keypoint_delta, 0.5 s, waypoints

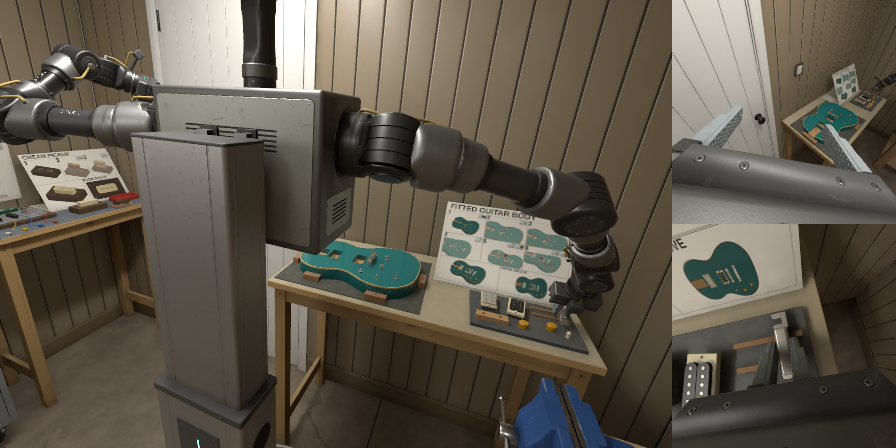R 704 525 819, 19 85 49, 93 0 -36, 17. L -518 -12 1138, 84 29 46, 40 25 -88, 110. Base. Camera 1422, 2 33 94, 100 -6 0

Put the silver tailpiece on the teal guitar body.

R463436519509501495492502502 L500500500 B500500500
